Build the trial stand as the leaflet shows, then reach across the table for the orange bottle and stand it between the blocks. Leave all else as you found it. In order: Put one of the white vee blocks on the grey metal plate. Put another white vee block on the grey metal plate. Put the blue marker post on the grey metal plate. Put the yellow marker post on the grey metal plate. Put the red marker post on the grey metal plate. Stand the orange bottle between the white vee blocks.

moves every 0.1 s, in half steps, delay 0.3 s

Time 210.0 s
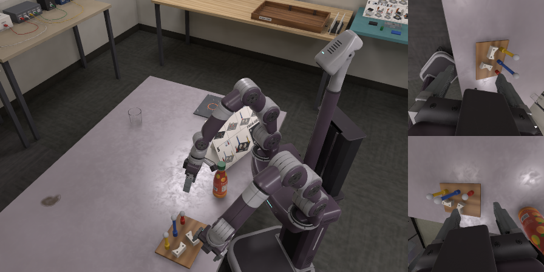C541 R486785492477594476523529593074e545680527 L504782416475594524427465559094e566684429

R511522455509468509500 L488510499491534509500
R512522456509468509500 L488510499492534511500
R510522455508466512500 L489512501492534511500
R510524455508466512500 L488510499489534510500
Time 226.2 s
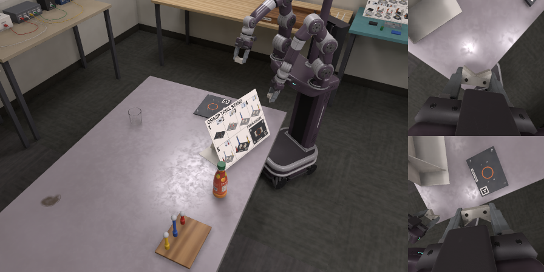C541 R554752719479594474422500562055e620672770 L606800687475597500491497600055e647680691

B519452499
B517457499
B515464500
B512470500
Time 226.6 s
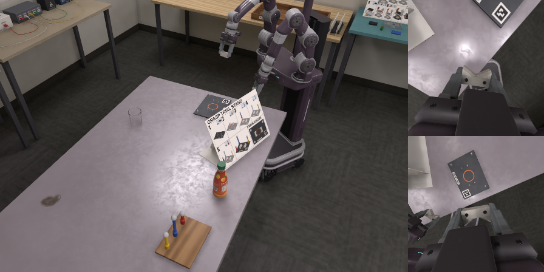C541 R532753736479594473422500562055e599672787 L584800704475597500492498600055e626680708

B509478500
B506486500
B503493500
hold
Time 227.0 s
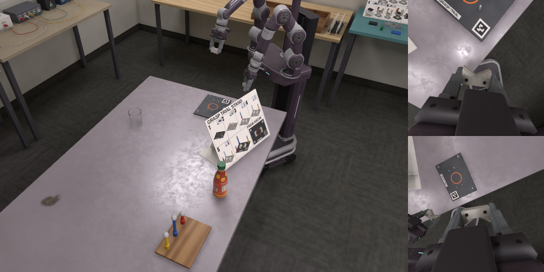C541 R520752747479594473422500562055e586672798 L572800715475597500492498600055e612680719

hold
hold
hold
hold
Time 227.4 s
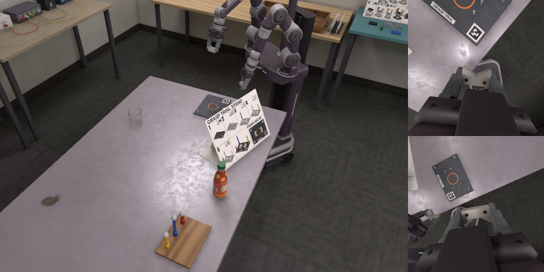C541 R516752750479594474422500562055e582672801 L567800718475597500492498600055e609680722

hold
hold
R500526469500496500500 L506498480499486498500
R498554436500492500500 L507496459499470498500
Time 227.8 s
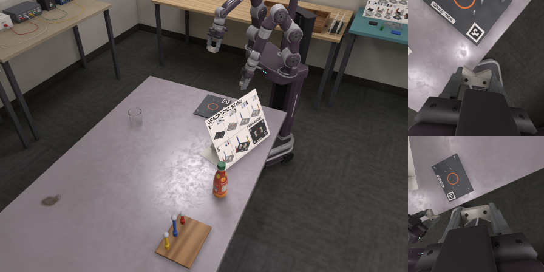C541 R516752750479594474422500563055e582672801 L567800718475597500492497600055e609680722

R496566422500492500500 L506498448497464499500
R498564421498492501500 L506498448496464497500
R499562425496490502500 L507498450497466499500
R498562426496490502500 L510498451496464500500
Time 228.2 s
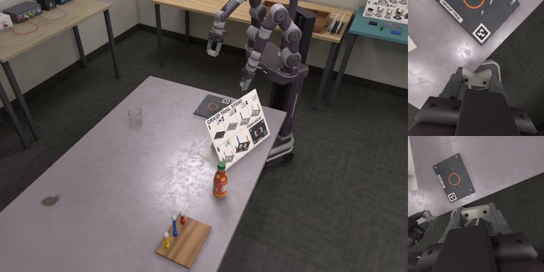C541 R515758744480594474420500560055e578674796 L568799714476597498481498598055e608679720

R500562427498492501500 L510496451494464501500
R499562425498492501500 L510496451496464500500
R497562424498492501500 L508496452496466500500
R498564426498492501500 L508494452496466502500
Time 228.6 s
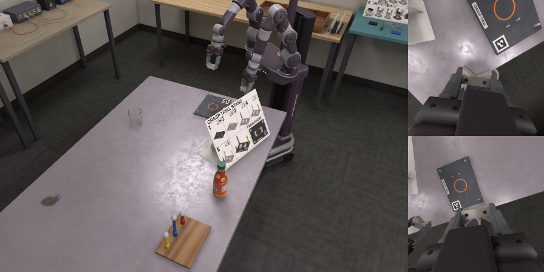C541 R514773727481594472416499555055e568681783 L570799703478597490456499590055e606678716

R499564425496490502500 L508494452495464503500e505506487
R499562425496490502500 L508496452495466503500
R498562426498492501500 L508496452495466504500
R497562428498492501500 L508494452494466505500
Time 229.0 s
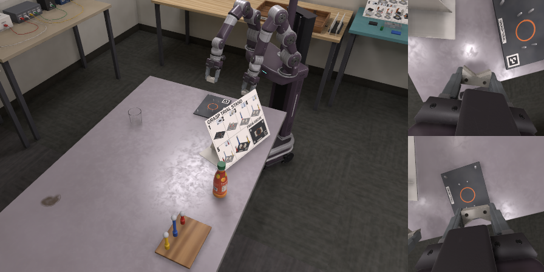C541 R513788711483594472413499550055e561692769 L571799692481596482433501575055e606678712

R498564436496492502500 L508494452494466505500
R500562449496494502500 L506494457494470505500
R500560471 L506496475495480504500
R500554491 L503496492
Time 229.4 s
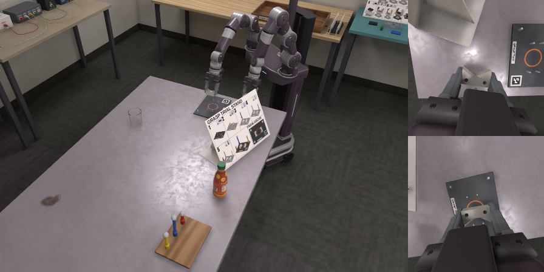C541 R513802694485594471410499544055e556706756 L573798680484595474416501554055e607679709

R500532500
hold
hold
hold
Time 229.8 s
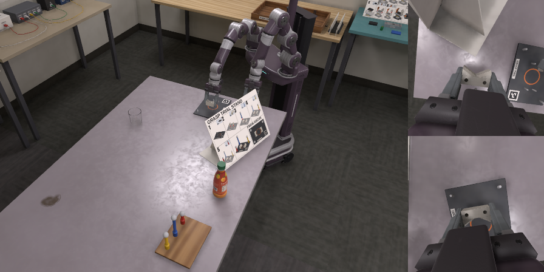C541 R512816687485594470409499542055e554718750 L574798674486594469409500541055e607680707

hold
hold
R499498503 L500500504
hold
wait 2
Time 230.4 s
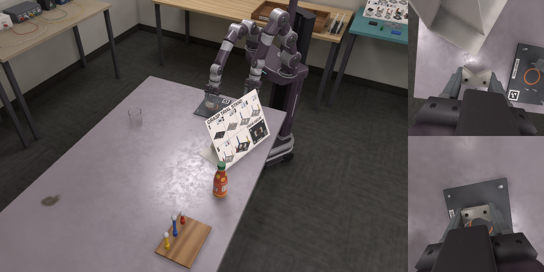C541 R512817687485594469409499542055e553719750 L574797674486594469409500541055e607680707

R502500504
R500504504
R500508504
R500510504
R500508504
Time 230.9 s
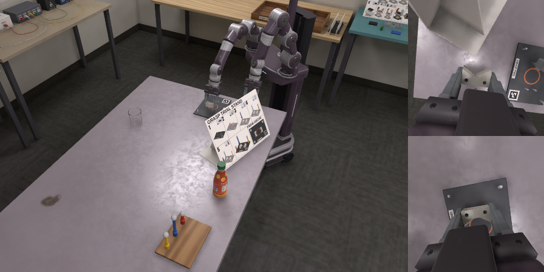C541 R512817687485594469409499542055e553720750 L574798674486594469409500541055e607680707

R502508504
R502508504
R501508502
R501508502
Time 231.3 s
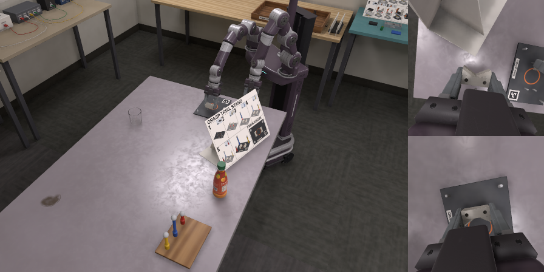C541 R512820688485594469409499542055e553721749 L574798674486594469409500541055e607680707

R501508502
R501508502
R501508502
R501508502
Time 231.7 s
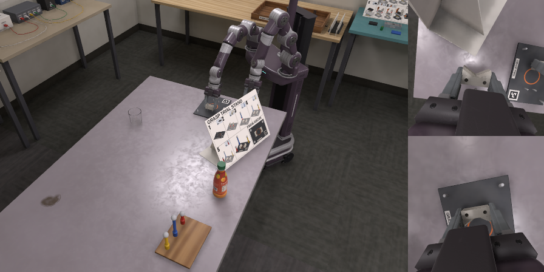C541 R512822688485594469409499542055e552722749 L574798674486594469409500541055e607680707

R501508502
R501510502
R501510502
R501506502
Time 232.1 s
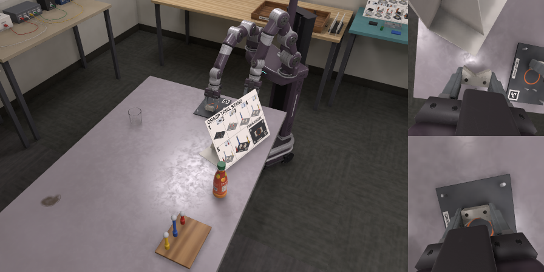C541 R512824688485594469409499542055e552724748 L574798674486594469409500541055e607680707

R501498502
hold
hold
hold
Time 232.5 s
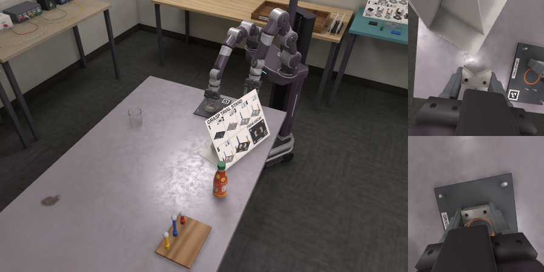C541 R512826688485594469409499542055e552726748 L574798674486594469409500541055e607680707

hold
hold
R501498502500500500519
hold
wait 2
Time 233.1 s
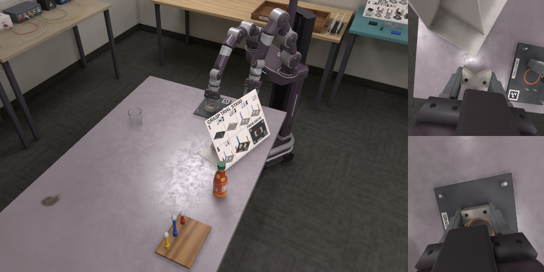C541 R512826688485594469409499542055e552725748 L574798674486594469409500541055e607680707

hold
R504480509 L486500513507500505500
R507450519 L464504531518498514500
R503438530500502500500 L451508541524496517500
R493442537500506500500 L447508543527496518500
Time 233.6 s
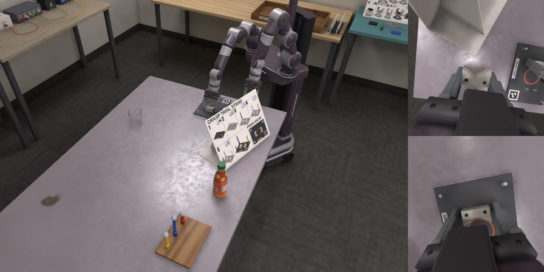C541 R512826688485594469409499542074e552725748 L574798675485594470409499541055e607680707

R476454547502512499500 L445506542528498517500
R458468556502518499500 L446506544527500514500
R449478560501522497500 L445506547523500507500
R446480564501524497500 L441508548519502498500
